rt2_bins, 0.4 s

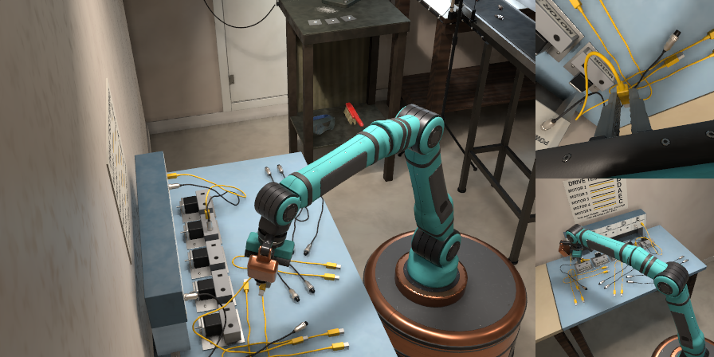R 791 334 175, 21 8 -97, -85 51 -14, 14. Base. Camera 1071 1379 1283, -22 -77 -59, -95 31 -4

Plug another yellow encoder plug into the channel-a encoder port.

0 161 99 128 152 115 32 254 128 128 128
